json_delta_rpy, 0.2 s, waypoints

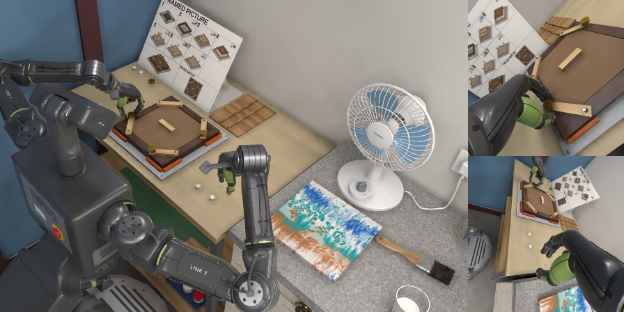R 331 -237 198, 0 0 -100, 49 87 0, 31, tips 15 24 124, 23 70 125, 6 70 125, -10 41 66, -21 39 59. L 407 295 62, 0 -1 -100, -98 19 0, 29, tips 15 -25 125, 24 -68 126, 6 -69 125, -10 -40 66, -21 -40 59. Base. Camera -358 -825 1191, 55 46 -70, 70 -71 8

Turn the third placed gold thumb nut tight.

{"right": {"position": {"x": 0.1, "y": -0.3, "z": -0.6}, "rotation": {"roll": 0.1, "pitch": 0.1, "yaw": 0.0}, "thumb": {"thumb_x": 0.2, "thumb_y": 0.2, "thumb_z": 0.0}, "index": {"index_x": 0.8, "index_y": 0.2, "index_z": -0.3}, "middle": {"middle_x": -0.5, "middle_y": 0.3, "middle_z": 0.1}, "ring": {"ring_x": 0.0, "ring_y": 0.1, "ring_z": -0.1}, "little": {"little_x": -0.6, "little_y": 0.0, "little_z": -0.5}}, "left": {"position": {"x": 0.7, "y": -0.6, "z": -0.8}, "rotation": {"roll": 0.0, "pitch": 0.0, "yaw": 24.0}, "thumb": {"thumb_x": -0.2, "thumb_y": 0.1, "thumb_z": -0.2}, "index": {"index_x": -0.1, "index_y": -0.5, "index_z": -0.1}, "middle": {"middle_x": 0.0, "middle_y": -0.1, "middle_z": 0.0}, "ring": {"ring_x": -0.1, "ring_y": 0.2, "ring_z": 0.2}, "little": {"little_x": 0.2, "little_y": 0.0, "little_z": 0.1}}}
